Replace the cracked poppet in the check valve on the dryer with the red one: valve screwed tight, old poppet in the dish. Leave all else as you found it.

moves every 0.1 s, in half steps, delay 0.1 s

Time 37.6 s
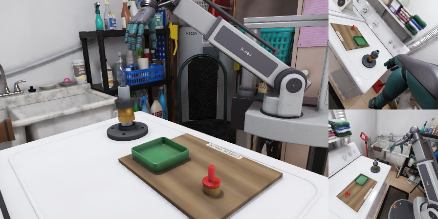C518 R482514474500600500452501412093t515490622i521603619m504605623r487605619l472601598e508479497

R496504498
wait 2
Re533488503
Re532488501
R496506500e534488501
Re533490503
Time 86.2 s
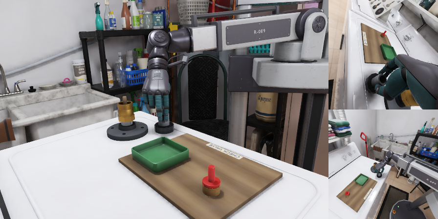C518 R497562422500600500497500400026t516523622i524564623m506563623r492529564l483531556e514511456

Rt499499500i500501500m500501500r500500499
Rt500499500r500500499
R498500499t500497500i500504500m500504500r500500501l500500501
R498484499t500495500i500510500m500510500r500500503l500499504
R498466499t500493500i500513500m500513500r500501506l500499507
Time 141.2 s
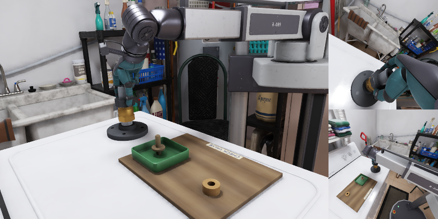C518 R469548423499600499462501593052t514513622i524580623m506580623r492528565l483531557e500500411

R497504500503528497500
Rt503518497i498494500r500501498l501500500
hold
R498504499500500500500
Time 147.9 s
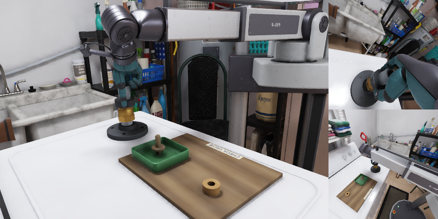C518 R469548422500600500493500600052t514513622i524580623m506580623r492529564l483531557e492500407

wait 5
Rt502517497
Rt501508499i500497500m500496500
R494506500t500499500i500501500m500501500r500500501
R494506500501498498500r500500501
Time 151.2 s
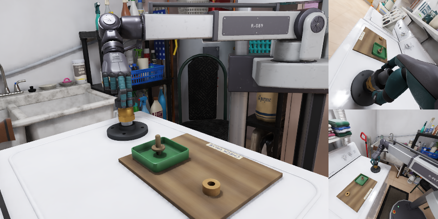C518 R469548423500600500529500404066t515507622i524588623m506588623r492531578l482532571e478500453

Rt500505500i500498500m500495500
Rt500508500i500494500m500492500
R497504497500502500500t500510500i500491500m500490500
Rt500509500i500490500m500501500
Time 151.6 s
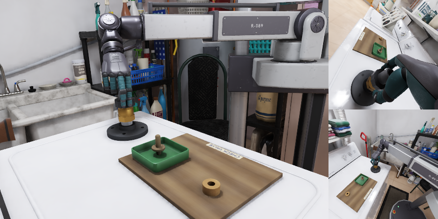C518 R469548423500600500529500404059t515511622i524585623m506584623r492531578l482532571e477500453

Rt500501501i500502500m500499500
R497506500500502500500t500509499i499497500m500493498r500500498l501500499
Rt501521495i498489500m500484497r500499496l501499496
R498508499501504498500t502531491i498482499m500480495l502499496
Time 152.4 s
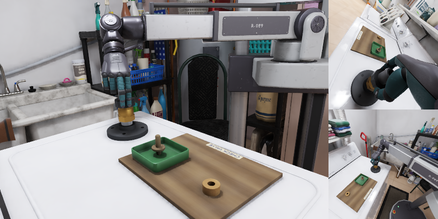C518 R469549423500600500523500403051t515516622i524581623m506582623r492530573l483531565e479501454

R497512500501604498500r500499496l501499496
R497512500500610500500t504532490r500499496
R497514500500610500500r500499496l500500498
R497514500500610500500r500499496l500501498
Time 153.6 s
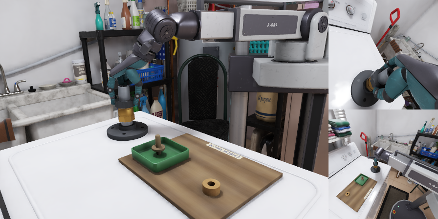C518 R469549423500600499404500527050t517515622i524581623m506581623r492529565l483531556e514501430

R497512500501548498500
R497512500501548498500
R496514502501548498500
R496514502501546498500
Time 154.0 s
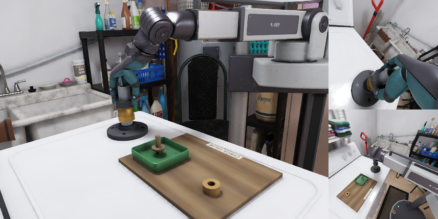C518 R469549422500600499418500557050t514515622i525580623m507581623r492528564l483531556e511500422

R497512503501536498500
R497512503501526498500
R499512502501520498500t508533490
R498504499500496500500
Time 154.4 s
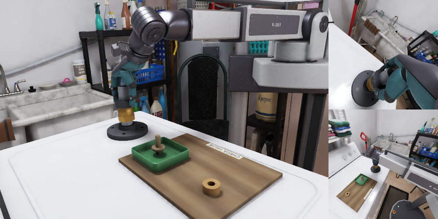C518 R469549422500600499435500576050t512515622i525580623m507581623r492528564l483531556e507501416

hold
Rt510533489
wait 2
Rt507524494i497489499m499486497
Rt502507499i499497500m500496499r500500499
Rt500499500i500501500m500501500r500499500
Rr499500500
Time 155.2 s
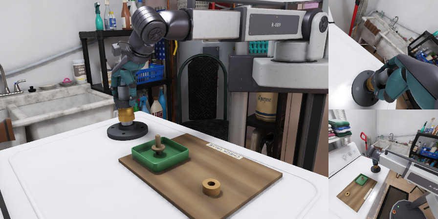C518 R469549422499600499433500574052t513514622i525581623m507582622r492528564l483531556e507500417

R497504497t500499500r500501500
R497500497t501499500i500501500m500501500r500501500
R498482499501494498500t501497500i500503500m500503500l500500501
R498462499501484498500t502493500i499507500m500507500r500500503l500500502
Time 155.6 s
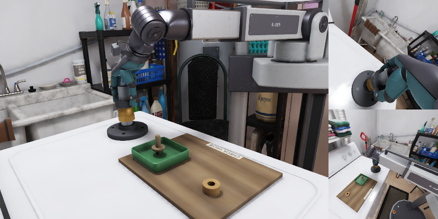C518 R469548422500600499433500574056t513512622i525582623m507584623r492529565l483531556e507500417

R498442499501476498500t501491499i499509499m500510500l500500505
R500432500500472500500t501491499i499510498m500511500r499501509l500500509
R509428508500468500500t501491500i500510498m500511500l500499508
R522434521502466501500t501492500i500508498m500509500r500501504l500501508
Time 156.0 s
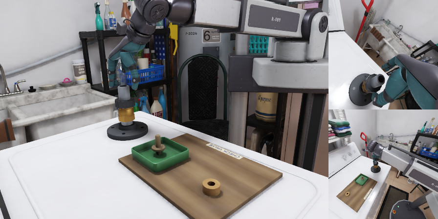C518 R469535423500600500421500561077t514502621i524593622m507595623r492529571l482531563e510490420

R542448538502464501500m500505500r500501503l500501506
R557460550500464500500t500497500m500501500r500501503l500502504
R560470553500468500500m500499500
R554474548500472500500r500501501l500501502
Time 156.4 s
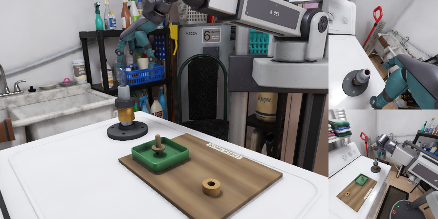C518 R479523431500600500408500539090t515495622i524599621m507601623r492531577l482532569e521480432

R540482536501478498500
R529488524501484498500
R515494513500492500500
hold
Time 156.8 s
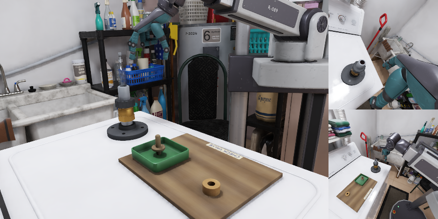C518 R487519438500600500403500525090t515495622i524599621m507601623r492532578l482532570e532477444

hold
R496504499501500498500
hold
hold
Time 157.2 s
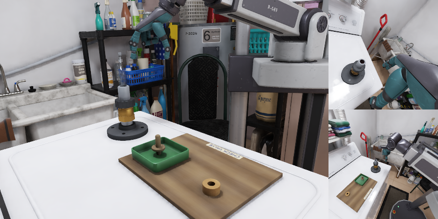C518 R488519439500600500403500524090t515495622i524599621m507601623r492532578l482532570e533476445

hold
hold
hold
hold
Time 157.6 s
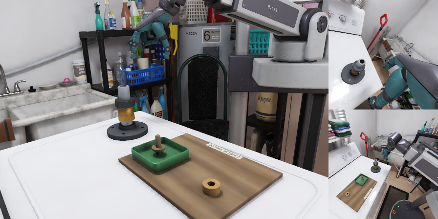C518 R488519439500600501403500524090t515495622i524599621m507601623r492532578l482532570e533476445

hold
hold
hold
hold
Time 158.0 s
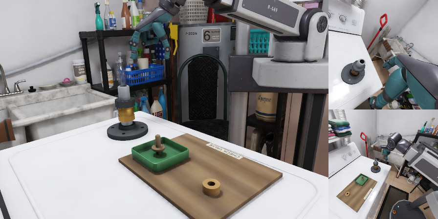C518 R488519439500600501403500524090t515495622i524599621m507601623r492532578l482532570e533476445

done
